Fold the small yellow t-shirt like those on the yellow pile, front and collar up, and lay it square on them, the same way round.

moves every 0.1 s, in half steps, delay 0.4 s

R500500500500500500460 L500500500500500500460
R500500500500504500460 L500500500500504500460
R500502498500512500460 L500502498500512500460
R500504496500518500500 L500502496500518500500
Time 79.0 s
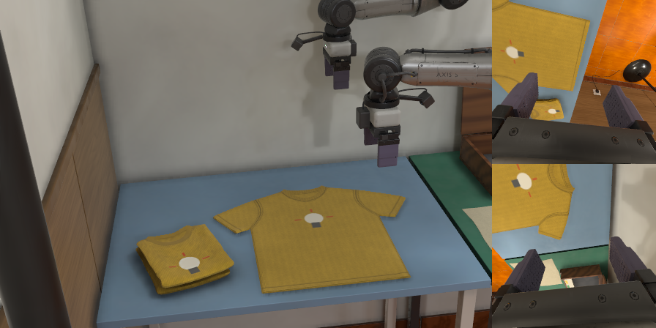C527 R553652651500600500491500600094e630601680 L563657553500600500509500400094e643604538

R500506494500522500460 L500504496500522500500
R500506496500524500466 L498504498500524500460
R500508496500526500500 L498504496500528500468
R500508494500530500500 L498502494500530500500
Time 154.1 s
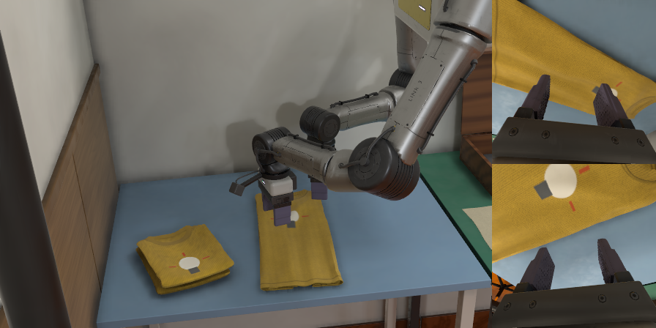C527 R537707605500600500517500599064e604660653 L508707579500600500471500596064e557645514

R498522474500488500500 L488522531500516500500
R497520476500488500500 L490522529500514500500
R497516480500490500500 L492518526502512500500
R499510488 L495510516502508500500
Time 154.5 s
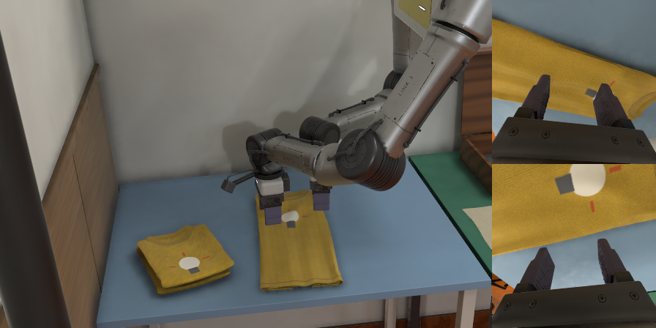C527 R537711598500600500504500600064e600660651 L505711586500600499486500599064e553644522

R500504496498498500500 L498504504
hold
hold
R500514500 L500512502
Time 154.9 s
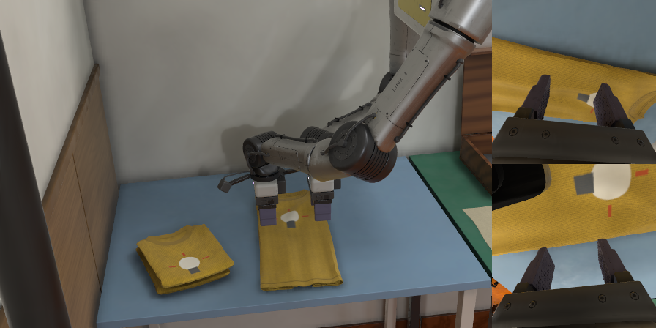C527 R536715593500600500497500600064e596660648 L503715592500600500496500600064e550643530

R500526500 L498526500
R500538500 L500538500
R500542500 L500542498
R500540498 L500540500
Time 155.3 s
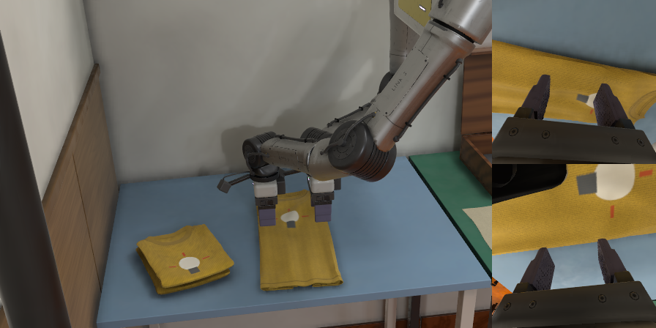C527 R536715593500600499496501600064e596660648 L503715592500600500496500600064e550643530

R498532498 L498534500
R498522500 L500524500
R500514500 L500514500
R500510500 L500510500
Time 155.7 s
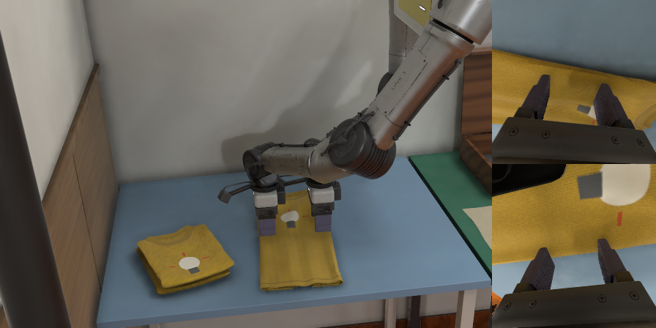C527 R536723593500600500496500600064e595660647 L503723592500600500496500600064e551644534

R500508500 L500510500
R500508500 L500510500
R502510500 L500510500
hold
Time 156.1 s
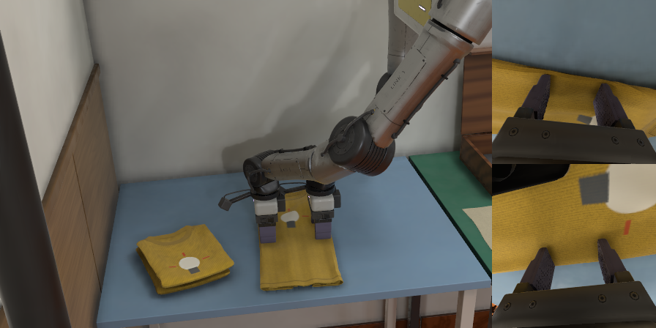C527 R536728593500600500496500600064e594660646 L502727592500600500496500600064e551644537

hold
L502506498
hold
R502506500500500500492 L502506498500500500492
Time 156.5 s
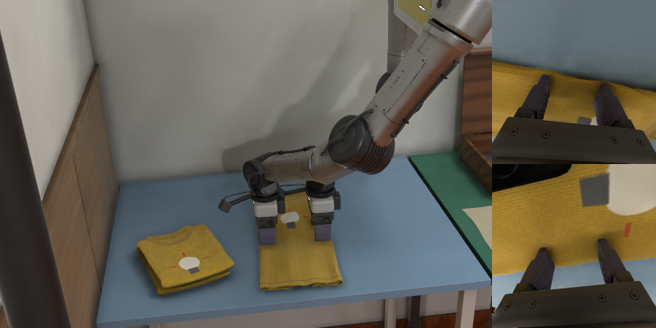C527 R536729593500600500496500600064e594660646 L502729592500600500496500600064e551644539

hold
hold
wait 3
R502506500500500498493 L502506500500500500493
hold
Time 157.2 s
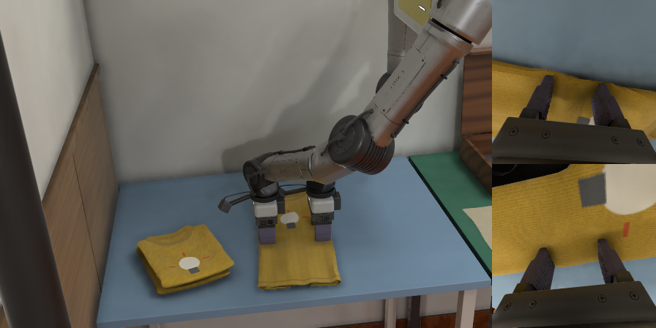C527 R536729593500600500496500600062e594660646 L502729592500600500496500600056e551644539

hold
hold
R504506502500500500492 L504506498500500500492
hold
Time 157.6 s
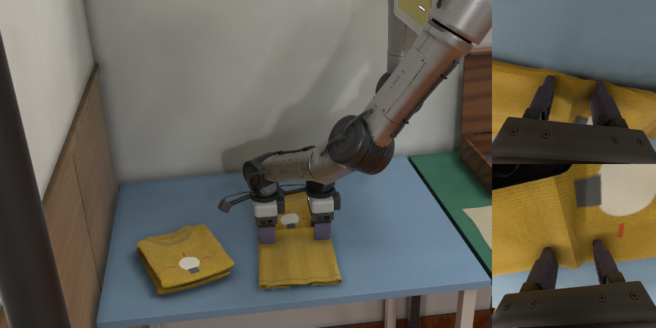C527 R536729593500600500496500600050e594660646 L502729592500600500496500600049e551644539

hold
hold
R504506500500500498493 L504506500500500500493
hold
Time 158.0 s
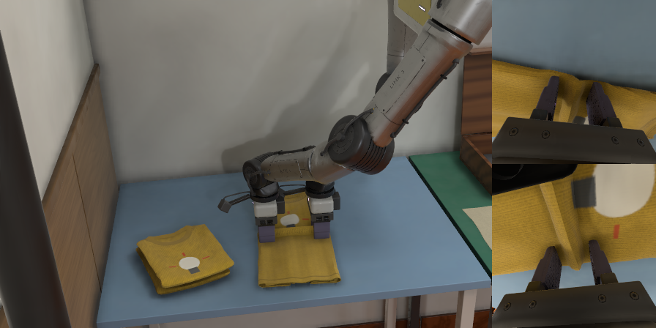C527 R535729593500600500496500600042e594660646 L502729592500600500496500600042e551644539

hold
hold
R504506502500500500493 L504506498500500500493
hold
hold
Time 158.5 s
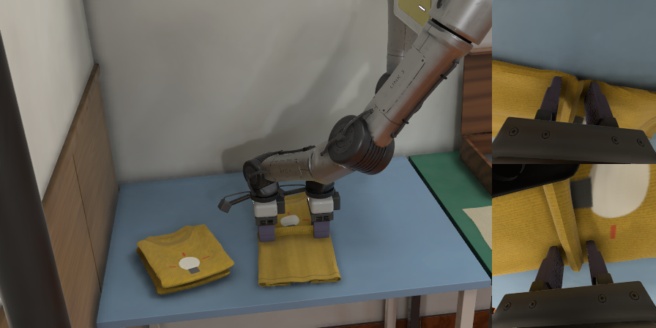C527 R535729593500600500496500600035e594660646 L502729592499600500496500600035e551644539

hold
R504506500500500498492 L504506498500500500492
hold
hold
hold
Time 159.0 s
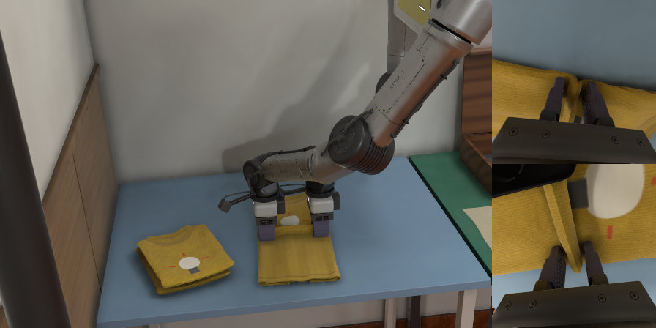C527 R535729593500600500496500600029e594660646 L502729592499600500496500600029e551644539

R504506500500500500492 L504506498498500498492
hold
R504508502500500498492 L504506500500500500500
hold
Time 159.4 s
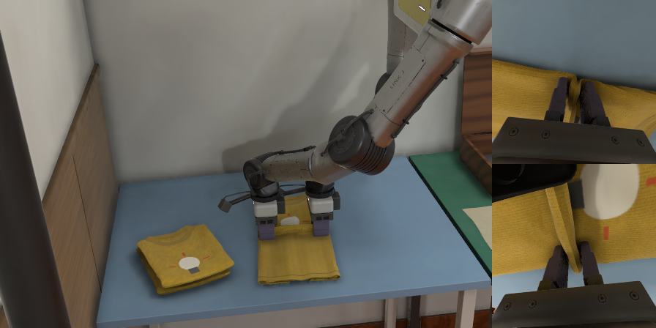C527 R535729593500600500496500600022e594660646 L502729592499600500497500600022e551644538

R504506502500500498495 L504506500500500500492
R506508502500500500495 L504506500500500500492
R506508502 L504506500500500500495
L504506500500500500495
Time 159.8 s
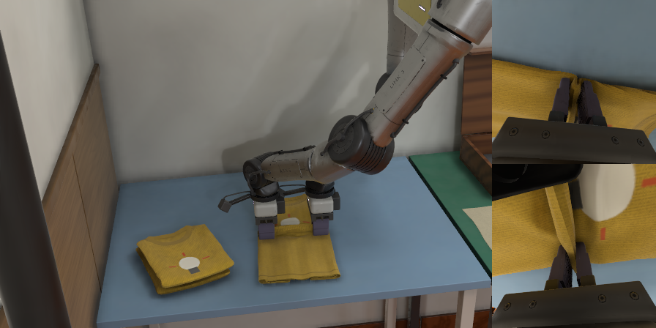C527 R535729593500600500496500600010e594660646 L502729592499600500497500600016e551644539

L504506500500500500495
hold
hold
hold
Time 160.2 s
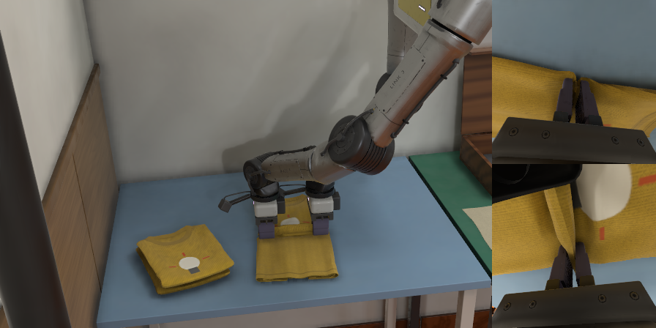C527 R535729593500600500496500600009e594660646 L502729592499600500497500600009e551644539

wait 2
R506500504 L504500498
R506492504 L504492498
R504488502 L502486500
R502484500e498500508 L500480500
R500480500 L498476500
R498476502 L500476500
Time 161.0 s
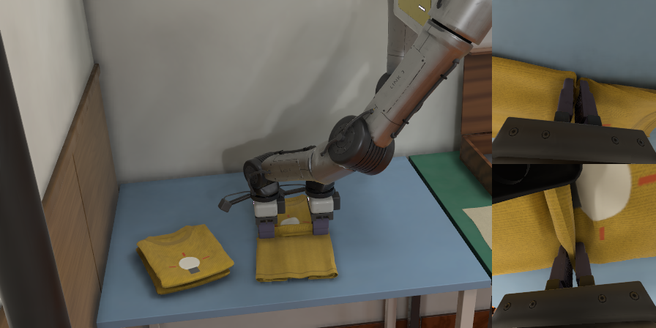C527 R535728593500600500496500600008e594660646 L502728592499600500497500600007e551644538

R500474500 L500476500
R500474500 L500476500
R500474500 L500472500
R500472500 L500472500
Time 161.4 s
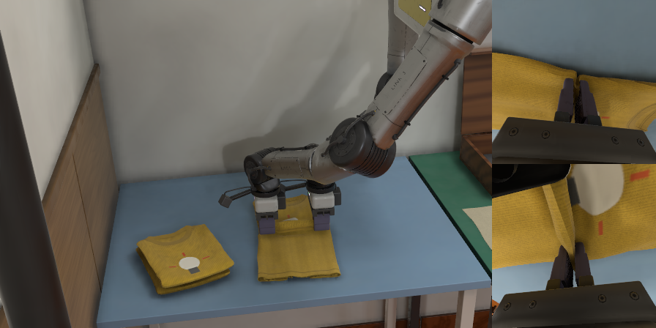C527 R536725593500600500496500600008e594660647 L502725592499600500497500600007e551644535

R500472500 L500472500
R500470500 L498472500
R498470500 L498468500
R500468500 L500468502
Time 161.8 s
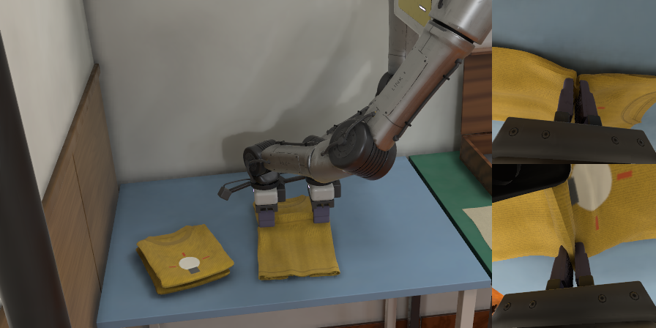C527 R536719593500600500496500600008e595660648 L503719592499600500497500600007e551644532

R500468500 L500468500
R500468500 L500468500e500500492
R500468500 L500466500
R500466500 L500466500
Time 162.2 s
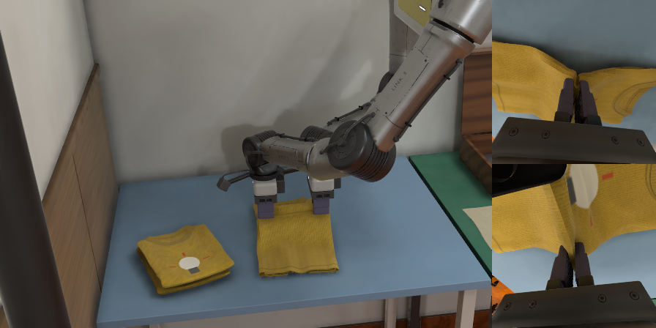C527 R536713593500600500496500600008e596660648 L502713592499600500497500600007e550643529

R500466500 L500466500
R500466498 L500466500
R498466500500500502500 L500466500
R500464500 L500466500500500502500
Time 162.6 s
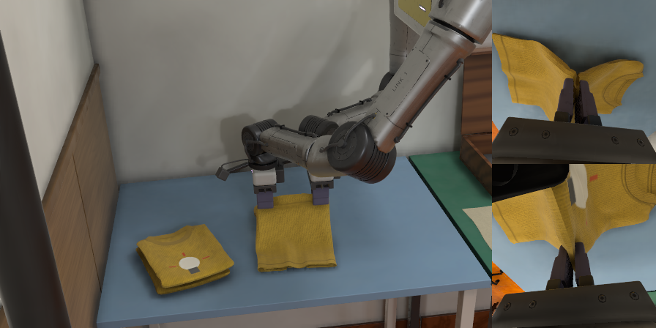C527 R536706593500600500496500600008e596660648 L502706592499600500497500600007e549642527

R500466500500500504500 L500466500500500504500
R500466498500500504500 L500466500500500504500
R500466500500500504500 L500466500500500504500
R498466500500500504500 L498466500500500506500
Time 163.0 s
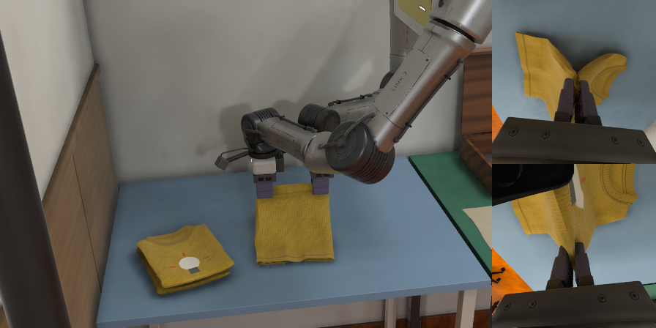C527 R536699593500600500496500600008e596660648 L502699592499600500497500600007e548641525

R500466500500500506500 L498466500
R500466500500500506500 L500466500500500504500
R500468500500500504500 L500468500500500504500
R498470500500500504500 L500470500500500506500
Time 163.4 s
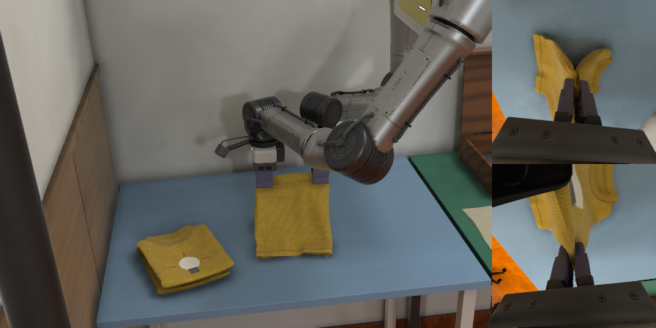C527 R536692593497600500496500600008e596660647 L503692592496600500497500600007e547640523

R498470500500500506500 L498470500500500506500
R498470502500500506500 L498470500500500506500
R498472502500500506500 L498470500500500504500
R496472502500498506500 L496472500500498504500
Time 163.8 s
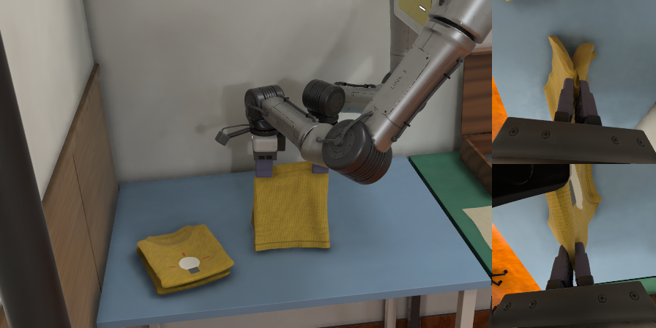C527 R536685593493600499496500600008e596660647 L502685592493600500497500600007e546639521

R494474502500498506500 L494474500500498506500
R492474504500498504500 L492474502500498506500
R492476502500498504500e484500503 L492476500500498506500
R492478502500498504500 L492478500500498504500
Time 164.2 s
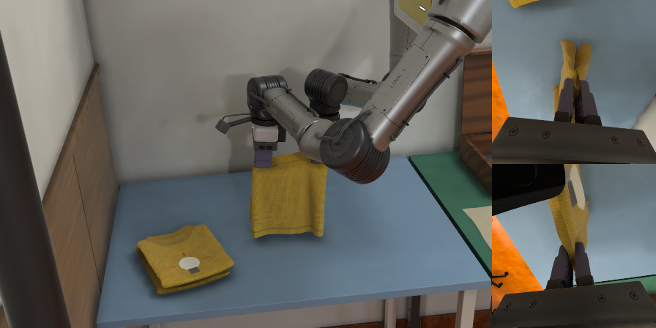C527 R535679593489599499496500600008e596660647 L502679592489599500497500600007e545637520

R492480504500498504500 L492480500500498504500
R492480504500498504500 L492482502500498504500
R490482503500498504500 L492482502500496504500
R490482505500496504500 L490482501
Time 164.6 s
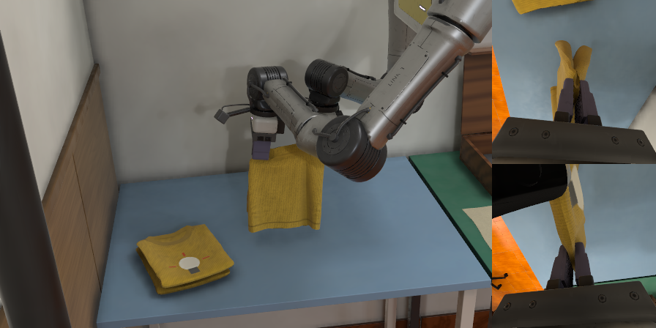C527 R534673594486599499495500600008e594660647 L501673592485599499495500600007e543636519

R490484505 L490484501498496502500
R490486505500496502500e496500496 L490488501
L494492502500498502500
hold
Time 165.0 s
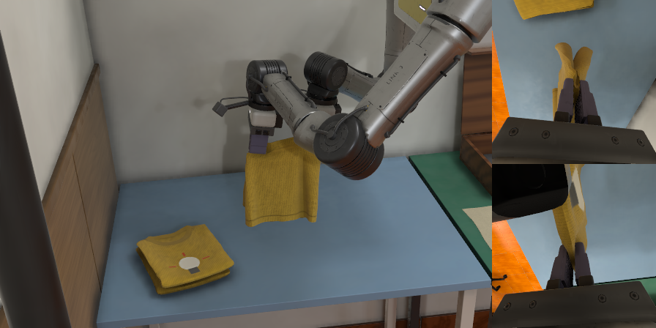C527 R532669594483599499493500600008e591660647 L499669592482598499493500600007e542635519

hold
hold
hold
hold
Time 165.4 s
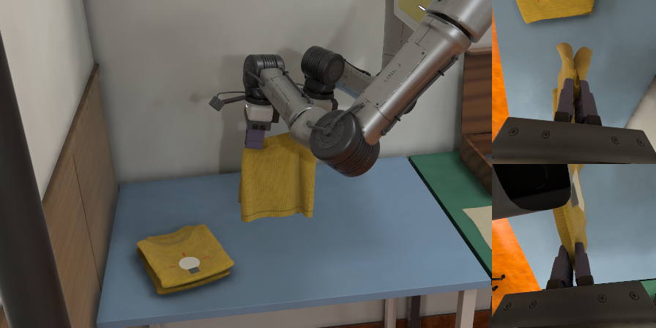C527 R530667595482598498491500600008e590660647 L497667592481598498492500600007e540634520

hold
hold
hold
hold
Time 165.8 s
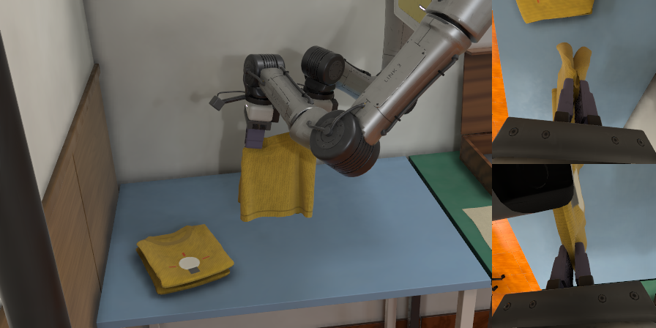C527 R530667595482598498491500600008e590660647 L497667592481598498491500600007e540634520

hold
hold
hold
hold
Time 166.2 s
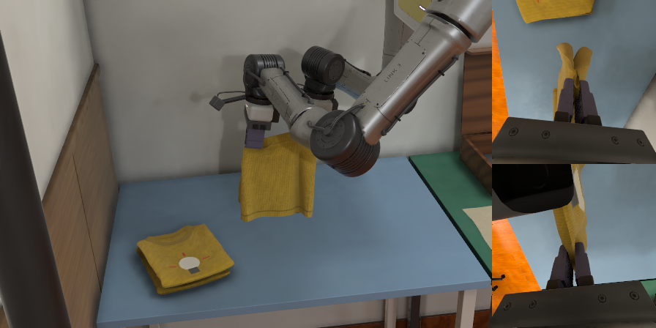C527 R530667595482598498491500600008e590660647 L497667592481598498491500600007e541634520

B501500500
B509500498
B523500494
B538500490
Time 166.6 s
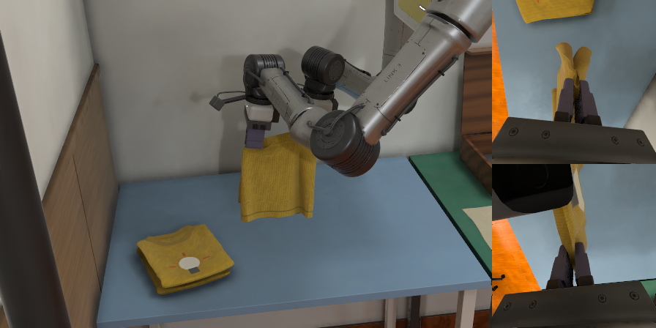C527 R530667595482598498491500600008e590660647 L497667592481598498491500600007e541634520

B551500486
B559500484
B562501484
B560503484
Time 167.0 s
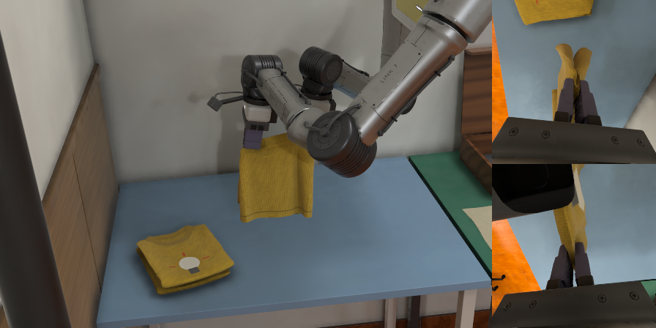C527 R528667596482598498491500600008e587660647 L495667593481598498492500600007e536634520

B554503486
B544502488
B530502492
B514501496
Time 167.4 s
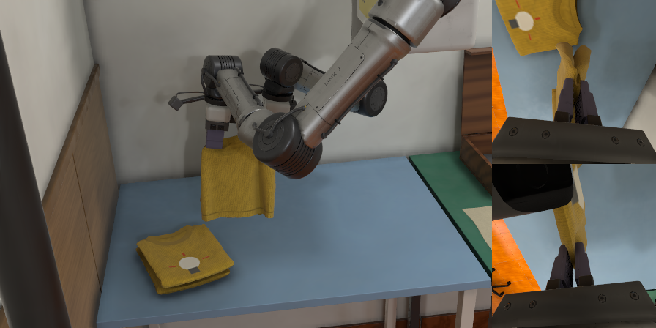C527 R504667597481598499496500600008e566660646 L471667596481598499496500600007e511634521

hold
hold
hold
hold
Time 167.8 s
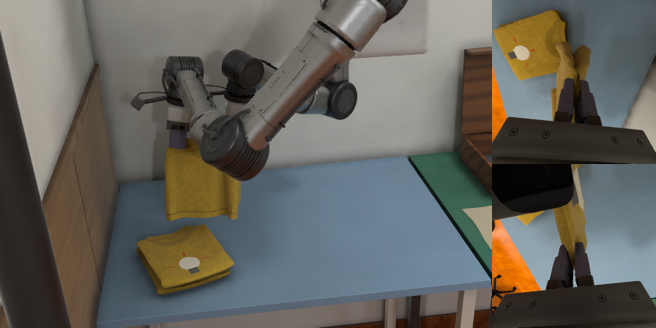C527 R484667598481598500499500600008e549660644 L451666598481598500500500600007e489634522

hold
hold
hold
hold
